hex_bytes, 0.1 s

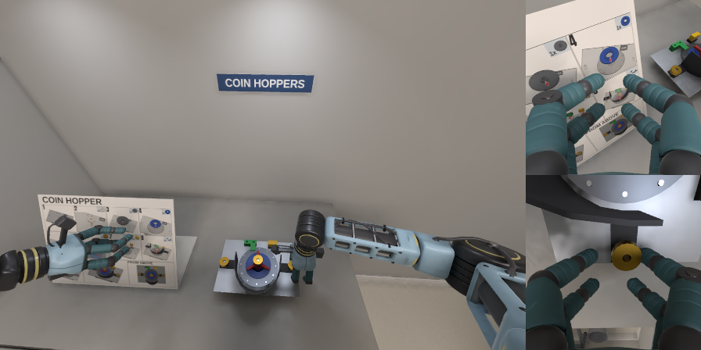R 115 596 263, 0 100 1, 6 -1 100, 40, tips 19 -23 131, 19 33 132, -19 23 131, -19 -24 131. L -369 436 265, 46 57 68, 83 0 -56, 18, tips 18 17 130, 19 -17 131, -19 -17 131, -19 17 131. Base. Camera 664, 0 63 78, 100 0 0

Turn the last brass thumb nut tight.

80E8947FF800800800B818008008008007F37F68008008008008008008038097FD800800800D5B800800800800800800800800800800800800800800800
